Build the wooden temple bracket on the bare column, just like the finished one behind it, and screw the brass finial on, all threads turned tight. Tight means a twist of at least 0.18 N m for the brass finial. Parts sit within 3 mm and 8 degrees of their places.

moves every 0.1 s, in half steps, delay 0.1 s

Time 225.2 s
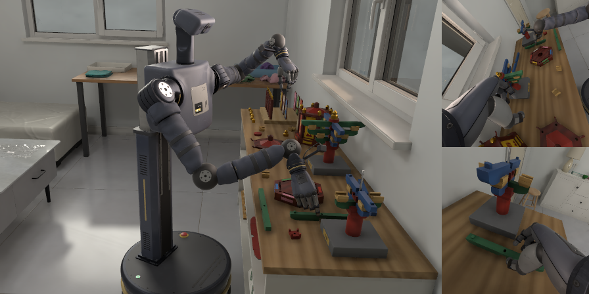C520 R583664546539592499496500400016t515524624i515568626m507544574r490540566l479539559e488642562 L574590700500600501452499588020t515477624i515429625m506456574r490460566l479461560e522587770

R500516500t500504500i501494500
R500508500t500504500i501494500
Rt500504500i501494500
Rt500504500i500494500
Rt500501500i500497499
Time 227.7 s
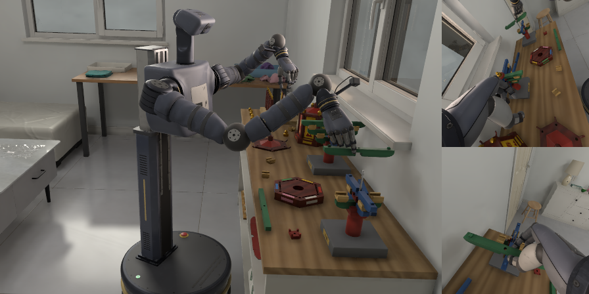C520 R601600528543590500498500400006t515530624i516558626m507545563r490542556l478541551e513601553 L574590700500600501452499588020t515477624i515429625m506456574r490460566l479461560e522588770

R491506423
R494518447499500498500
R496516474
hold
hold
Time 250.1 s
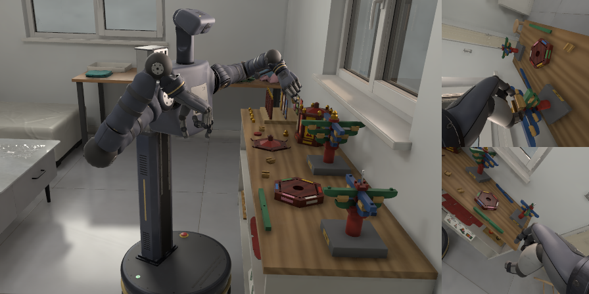C520 R483590522500600499599500512029t515516625i515577626m507543574r490540566l478539559e413604519 L582597665560580497505500600017t515476624i515434625m506455562r490457556l478458551e536578764

L504502390499510498500
L506504389497512499500
L506506391497512499500
L506506391499510498500
L508508391499510498500e560452404
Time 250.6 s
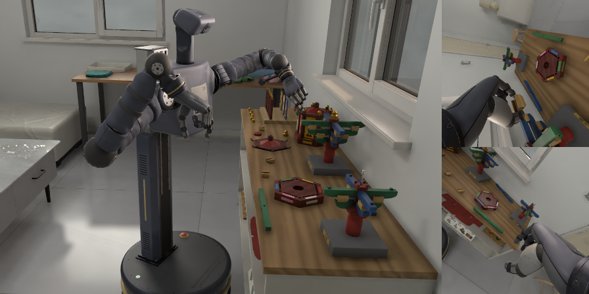C520 R483590522500600499599500512029t515516625i515577626m507543574r490540566l478539559e413604519 L583599635560580491515499599017t515476624i515434625m506455562r490457556l478458551e557560742

L510510396498510501500e549462407
L508506437
L504500480
hold
hold
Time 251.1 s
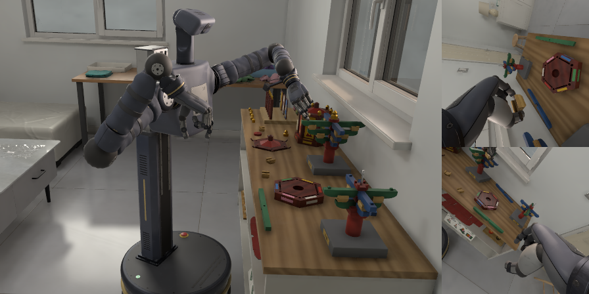C520 R483590522500600499599500512029t515516625i515577626m507543574r490540566l478539559e413604519 L584601620559580488519500598017t515476624i515434625m506455562r490457556l478458551e564555728

L503498501499500498500
L501500497
L502504474500502500500
L507512433500508500500
L512520402500510500500
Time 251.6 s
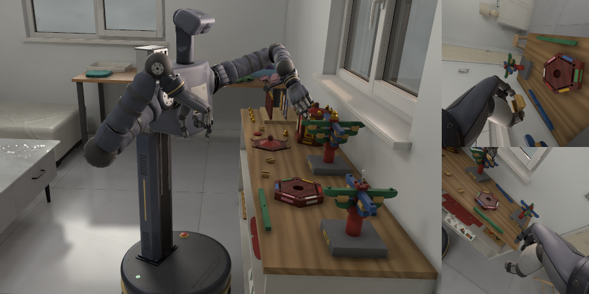C520 R483589523500600499599500512029t515516625i515577626m507543574r490540566l478539559e413604519 L585602614559580487522500598017t515476624i515434625m506455562r490457556l478458551e567554722

L513528391500510500500
L513532393500510500500e525502398
L515534399499510498500e519510398
L519542404499510498500e515522405
L524554409497512499500e510530411
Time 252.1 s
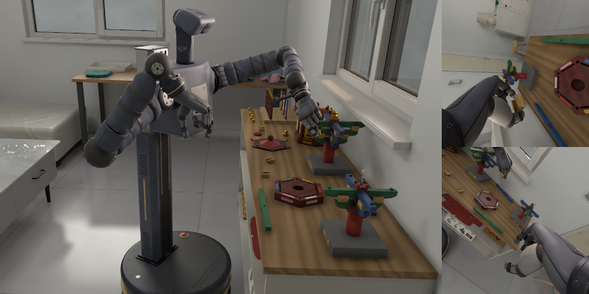C520 R483590522500600499599500512029t515516625i515577626m507543574r490540566l478539559e413604519 L589611585557580482531499595017t515476624i515434625m506455562r490457556l478458551e573557694

L530564415498512501500e508540416
L534574427500510500500
L537584443499510498500
L539592457497510499500
L541598464497510499500
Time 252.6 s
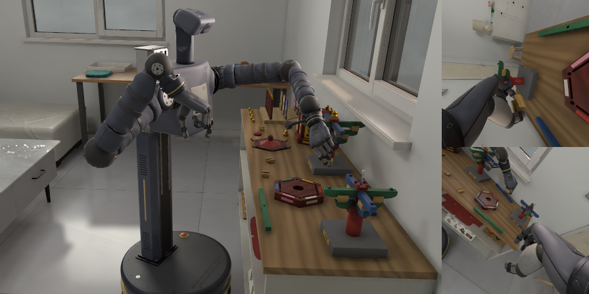C520 R483590522500600499599500512029t515516625i515577626m507543574r490540566l478539559e413604519 L597632566555580476540500592017t515476624i515434625m506455562r490457556l478458551e574571675

L542600468499512498500
L541598469499512498500
L537594470499510498500
L530586476500508500500
L521572485
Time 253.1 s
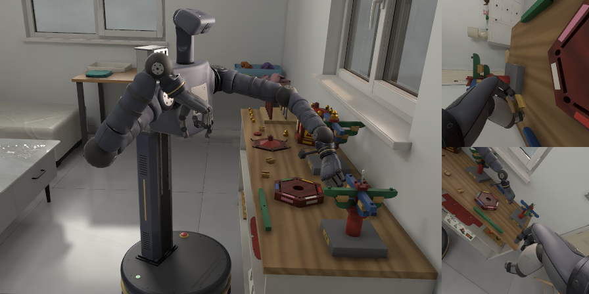C520 R483590522500600499599500512029t515516625i515577626m507543574r490540566l478539559e413604519 L607658557552580471549500587017t515476624i515434625m506455562r490457556l478458551e569597662

L513550494499502498500
L506520498497502499500
hold
hold
L500500500
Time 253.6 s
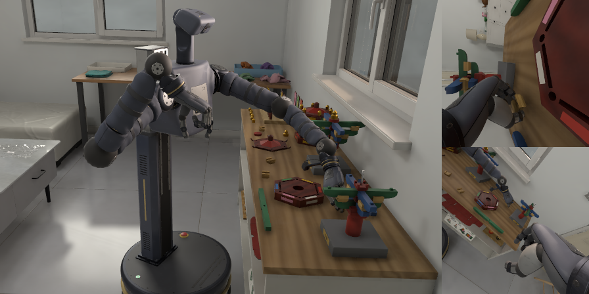C520 R483590522500600500599500512029t515516625i515577626m507543574r490540566l478539559e413604519 L609664556552579469550500586017t515476624i515434625m506455562r490457556l478458551e566603660

hold
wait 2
L502512499504500505500
L502524499507500510500
L499524498
L500514500
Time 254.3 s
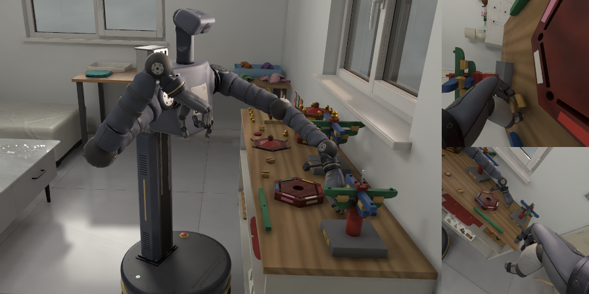C520 R483590522500600500599500512029t515516625i515577626m507543574r490540566l478539559e413604519 L609668556549583472550500587017t515476624i515434625m506455562r490457556l478458551e563606655

hold
hold
hold
hold
L500504500501500502500t500494499i500506499
Lt501500500i500500501
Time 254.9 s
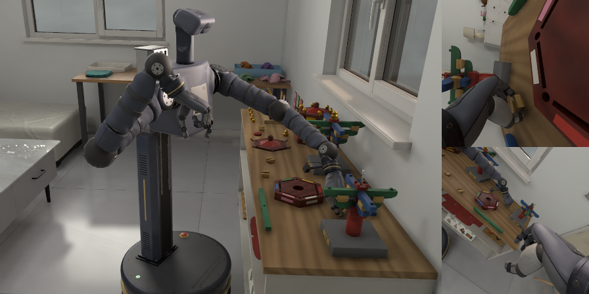C520 R483590522500600500599500512029t515516625i515577626m507543574r490540566l478539559e413604519 L609669556549583472550500586017t515476624i515434625m506455562r490457556l478458551e563606655

Lt500501500i500498500
Lt501503500i501497500
L502502499t500504500i500496500
L500498500502498499500t500508500i500490500m500501503r500501502l500501501
L500484500501492502500t500512500i500484500m500501506r501503503l501502505e513478507
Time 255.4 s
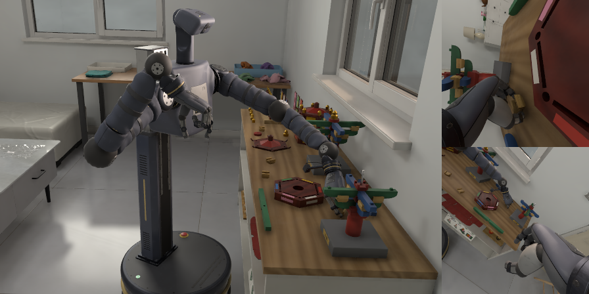C520 R483590522500600500599500512029t515516625i515577626m507543574r490540566l478539559e413604519 L609669556548583472550500587022t515480624i515431625m506455562r490457556l478458551e563606655

L501470497499484503500t501507500i501485499m500500507r500501505l500501503
L500472500499476504500t500503500i500495500m500500506r500501503l501502503
L497482499498468507500i500501500m500500505r500499504l501502503
L499488498497464509500i500503500m500501504r500499504
L499490496497464509500i500502500r500499503
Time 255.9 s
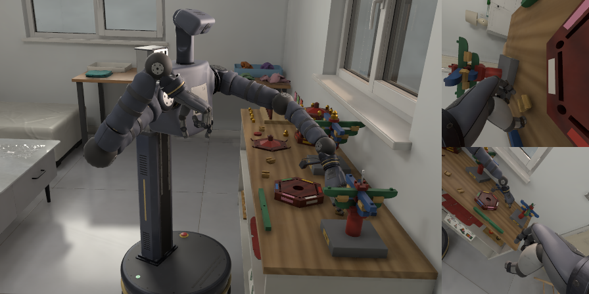C520 R483590522500600500599500512029t515516625i515577626m507543574r490540566l478539559e413604519 L609664556549585482531503595037t515488624i515417625m506456572r490459562l479462557e567595656

L499490498497462509500r500500502l500500502
L499488498496462508500m500500501e495464485
L499488498496462508500r500501501
L499488498494462508500l500499501
L501488497494462506500r500501501
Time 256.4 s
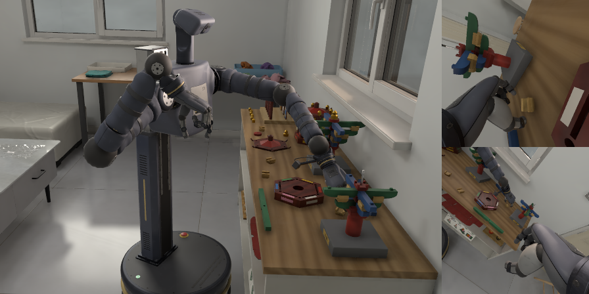C520 R483590522500600500599500512029t515516625i515577626m507543574r490540566l478539559e413604519 L609661556547588496496507600036t514488624i515419625m506457574r490459565l479462559e566587652

L499488498494462506500
L499490498494462506500
L500490500494464506500
L500490500493464504500
L500488500493464504500e491520492
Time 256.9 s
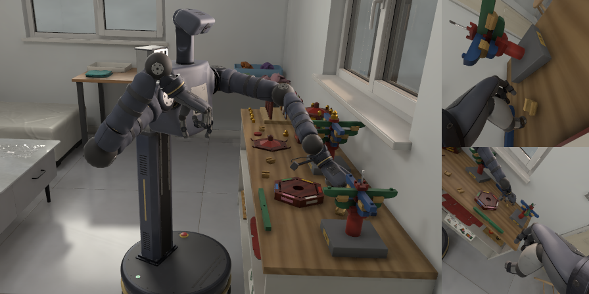C520 R483590522500600500599500512029t515516625i515577626m507543574r490540566l478539559e413604519 L609658556542591506462512592036t514488624i515419625m506457574r490460566l478461560e564588649

L500488500493464504500e490534488
L501490502492462502500e486536490
L501490502492462500500e483534486
L501492502492464502500e481530479
L498496501492464502500e476526476
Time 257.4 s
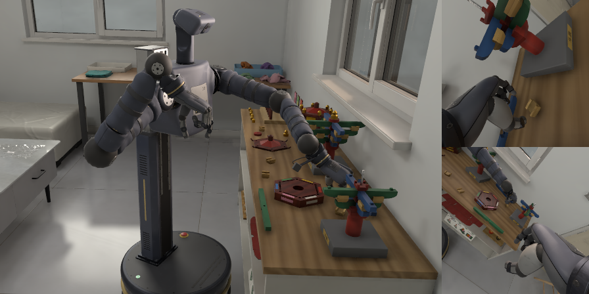C520 R483590522500600500599500512029t515516625i515577626m507543574r490540566l478539559e413604519 L609655556535593512432516571036t515488624i515419625m506457574r490460566l478461560e560596645

L499504503494464500500
L499516503493470498500
L500522500496478499500
L500516500
L500506500499498498500
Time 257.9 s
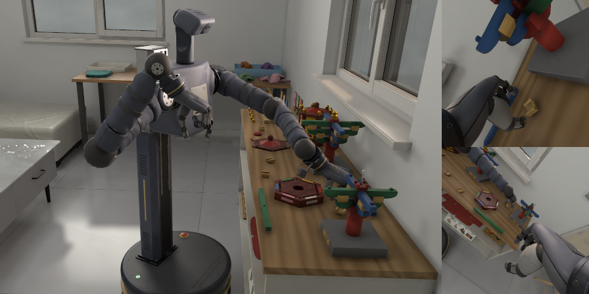C520 R483590522500600500599500512029t515516625i515577626m507543574r490540566l478539559e413604519 L608658557531594516415519549036t515488624i515419625m506457574r490460566l478461560e554601638

L501500502499500498500
hold
hold
hold
L502514499t501495500i500505500
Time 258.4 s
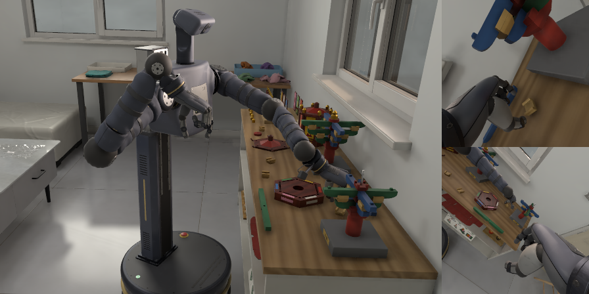C520 R483590522500600500599500512029t515516625i515577626m507543574r490540566l478539559e413604519 L608658557531594516415520549036t515488624i515419625m506457574r490460566l478461560e554601639

L506530500500502500500
L504536501t500495500i500505500
L503534501t500496500i500505500
L500526500t500496500i500505500
L500516500i500505500
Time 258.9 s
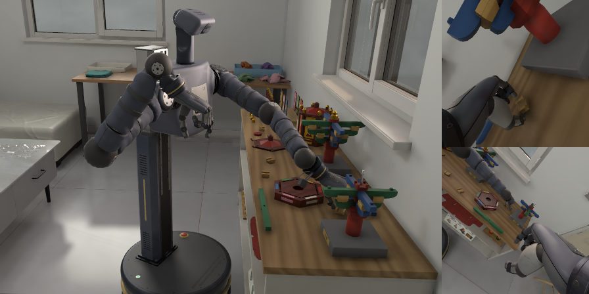C520 R483590522500600500599500512029t515516625i515577626m507543574r490540566l478539559e413604519 L609667557531594516416520550025t515481624i515427625m506457574r490460566l478461560e550605637

Lt500496500i500505500
Li500505500
Lt500496500i500505500
Lt500496500i500505500
Lt500499500i500501500
L500496500t501496499i501505498m500500499r500500499l501500499
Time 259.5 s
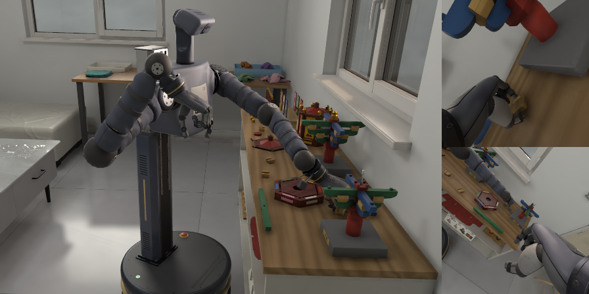C520 R483590522500600500599500512029t515516625i515577626m507543574r490540566l478539559e413604519 L609667557531594516416520550018t515478624i515433626m506457574r490460566l478461560e550605636

L497472505498506501500t501491498i501509497m500500497r500500497l501500497
L493440511498514501500t501489498i501511497
L485418519500524500500t501490498i501508498m500500497r500500497l501500497e570456571
L477406526500534500500t501489498i501509498m500500497r500500497l501500497e571448581
L473402529501538502500m500500497r500500497e562448586
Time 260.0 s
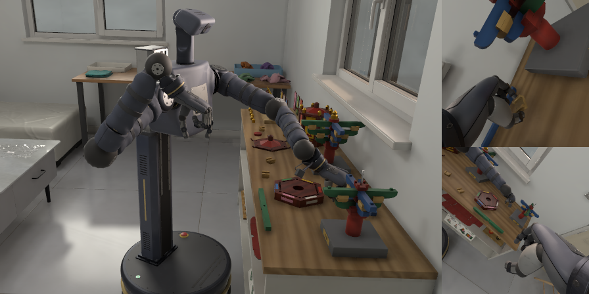C520 R483590522500600500599500512029t515516625i515577626m507543574r490540566l478539559e413604519 L607654559534594511423520561017t515477624i516434625m507457571r490460562l479461556e564597651

L472404532501538502500m500500497r500500497l500500498e549450579
L470406532502538499500m500500497r500500497l500500498e539450578
L468406533502540499500e531450574
L468406533501540502500m500500497r499499498l500499498e525448568
L469406535501538502500
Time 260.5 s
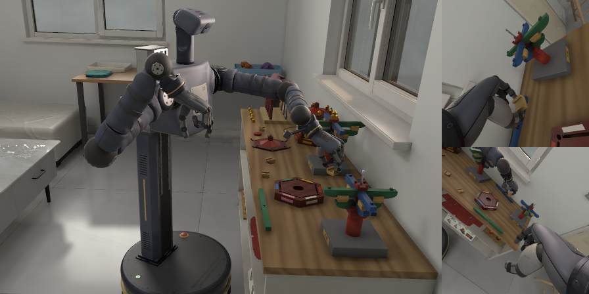C520 R483590522500600500599500512029t515516625i515577626m507543574r490540566l478539559e413605519 L599628568536593499450520584016t515477624i515434625m507456566r491460558l479461553e574583672

L467404535501538502500
L467404535501540502500t500490498m500499498r500499499l500499499
L469406535501540502500
L469408535500538500500e501456552
L467410535500538500500r500498499l500499500e500464546
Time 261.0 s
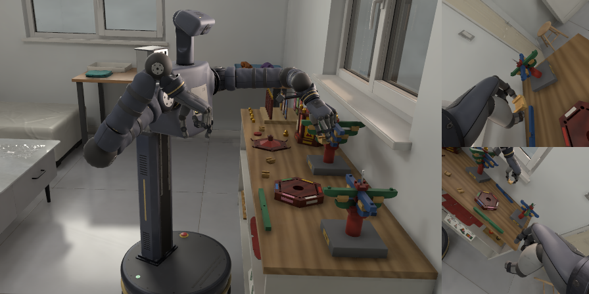C520 R483590522500600500599500512029t515516625i515577626m507543574r490540566l478539559e413604519 L590602577533594487483520597017t515477624i515434625m507455563r490459556l478459551e576572687

L467414535501536502500e498472534
L472434532501528502500e498480526
L477456526500518500500e498486520
L486478515500510500500t500492498i501508498e499496511
Lt500496499i501504499e499496504
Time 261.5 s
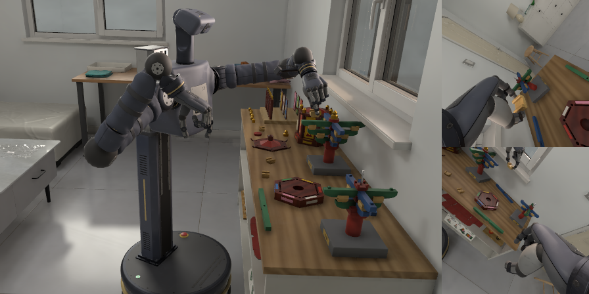C520 R483590522500600500599500512029t515516625i515577626m507543574r490540566l478539559e413605519 L582585585529593479508520598017t515477624i515434625m507455563r490457556l478458551e576567695

L502502499501500502500t500497499m500500502r500501502l501501501
Li500503499m500500503l501501502
L500500500r500501502
Li500503500m500500502r500500502
hold
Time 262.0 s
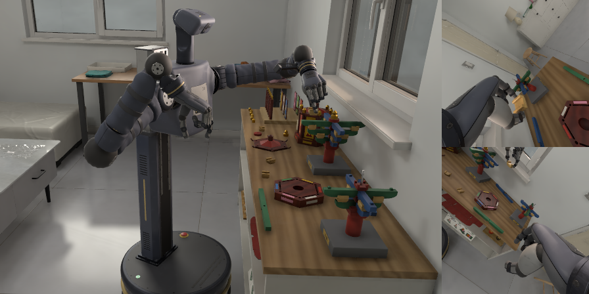C520 R483590522500600500599500512029t515516625i515577626m507543574r490540566l478539559e413604519 L582585585528594479509520598018t514477624i515433625m507456565r490458558l479459553e576567695

hold
Lt501495500i501505499l500500501
B500500495
B500500487
B500500478
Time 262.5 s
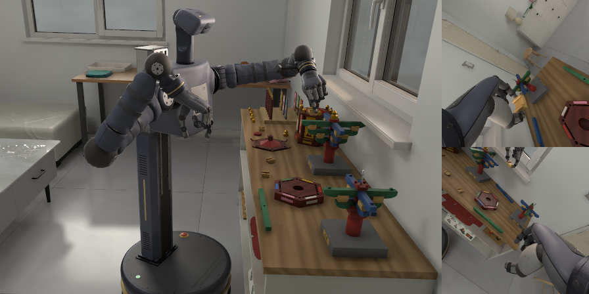C520 R482590522500600499599500511029t515516625i515577626m507543574r490540566l478539559e411604519 L581585584527594478510520598018t515477624i515433625m507456566r490458559l478459554e576567693

R497500499 L497500497 B500500469
B500500461
R497500499 B500500453
B500500446
R498500501 B500500440
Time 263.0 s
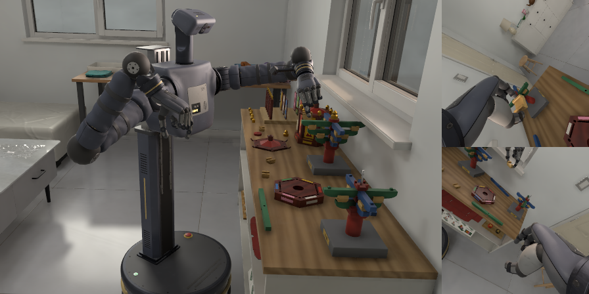C520 R463590519500600500600500497029t515516625i515577626m507543574r490540566l478539559e391605528 L570585566524594475523520595018t515477624i515433625m507456566r490458559l478459554e581567672

B500500435
L499498498 B500500430
B500500425
B500500422
L498500501 B500500420
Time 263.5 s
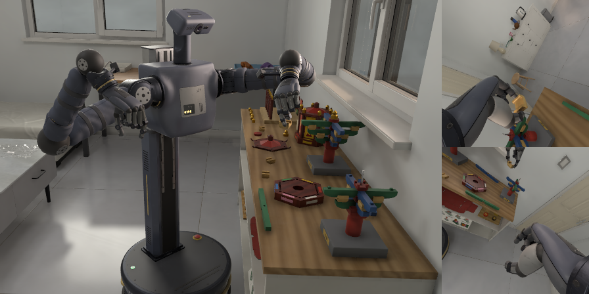C520 R428590521500600500596500471029t515516625i515577626m507543574r490540566l478539559e360605549 L544585538517594469547520586018t515477624i515433625m507456566r490458559l478459554e583566637

R499500501 L499500501 B500500419
B500500419
B500500420
B500500422
B500500425
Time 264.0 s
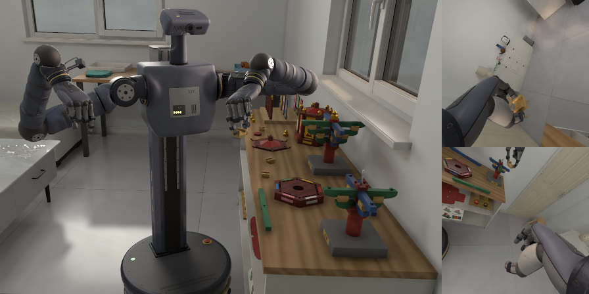C520 R390590535500600500582500443029t515516625i515577626m507543574r490540566l478539559e334605582 L506585515507594466571519567018t515477624i515433625m507456566r490458559l478459554e572566598

B500500429
B500500434
B500500440
B500500446
B500500453
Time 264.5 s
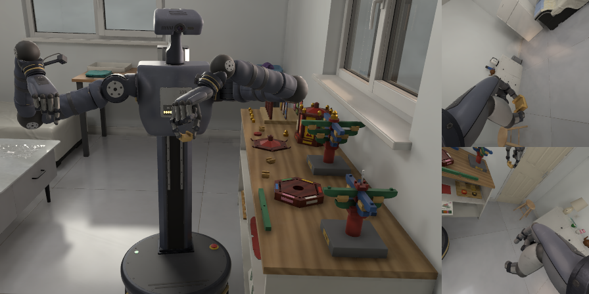C520 R363590554500600500565500424029t515516625i515577626m507543574r490540566l478539559e321605612 L470585506498594465586519547018t515477624i515433625m507456566r490458559l478459554e556566570

R502498499 B500500461
L504500501 B500500469
B500500478
B500500487
R502500498 L504500501 B501500495
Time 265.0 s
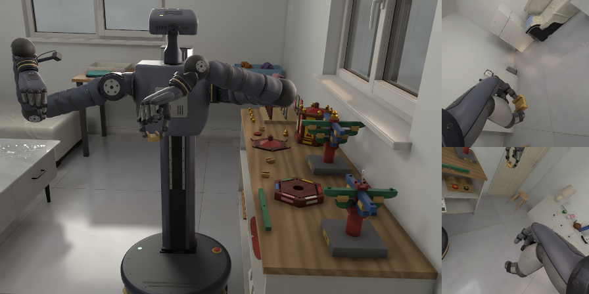C520 R352590566500600500555500417029t515516625i515577626m507543574r490540566l478539559e318605627 L452585506494594466591519536018t515477624i515433625m507456566r490458559l478459554e547567560

B507500499
L502500498 B519500501
B532500501
Lt499495499 B543500501
B552500500
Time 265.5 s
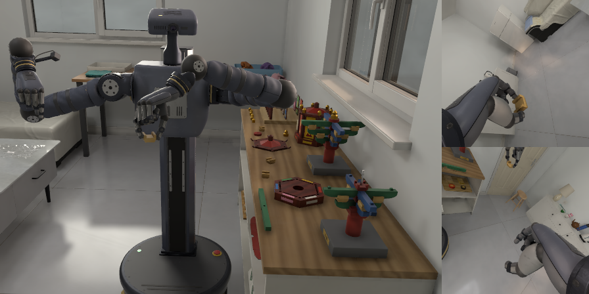C520 R352589557500600499555499417029t515516625i515577626m507543574r490540566l478539559e318605614 L452584496493594465591520536018t515477624i515433625m507456566r490458559l478459554e547567547

B559500500
B562500500
B563500500
B561500500
B556500500
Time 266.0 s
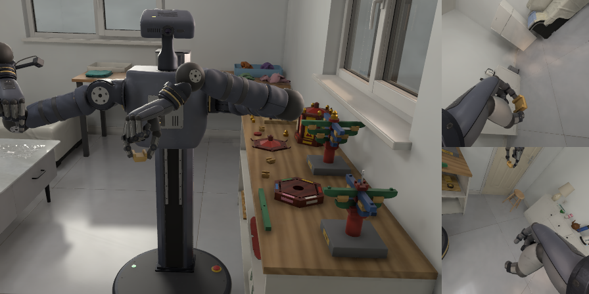C520 R351590523500600500555500417029t515516625i515577626m507543574r490540566l478539559e317605581 L452585462493594466591520536018t514477624i515433625m507456566r490458559l478459554e547567514

B549500500
B540500500
B528500500
B515500500
Lt501495499 B505500502
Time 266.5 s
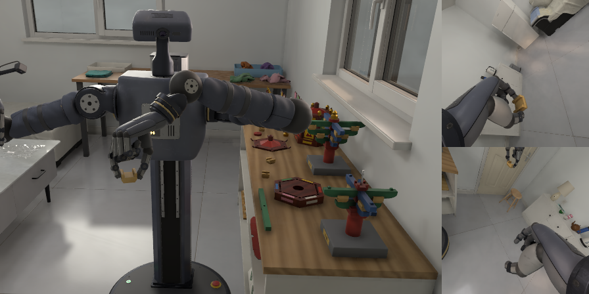C520 R351590500500600500555500417029t515516625i515577626m507543574r490540566l478539559e317604562 L451585440493594466591519536018t514477624i515433625m507456566r490458559l478459554e547567495

B500500507
B499500515
B500500524
B500500533
R503500496 L504500499 B500500541
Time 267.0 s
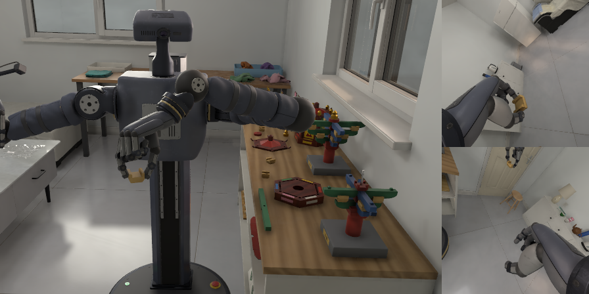C520 R356590495500600500560500420029t515516625i515577626m507543574r490540566l478539559e319605552 L459585440495594465589519541018t514477624i515433625m507456566r490458559l478459554e553567501

R504498501500498500500 B500500548
B500500554
B500500560
R501500498 B500500565
B500500570
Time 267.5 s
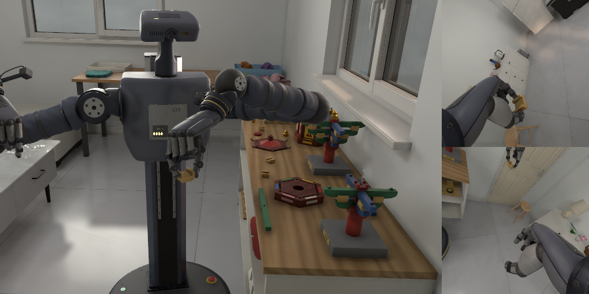C520 R376590478500600500575500434029t515516625i515577626m507543574r490540566l478539559e329604525 L488585445502594465579520558018t514477624i515433625m507456566r490458559l478459554e568567525

L502500501 B500500574
B500500578
R502500501 L502500501 B500500580
B500500582
B500500582
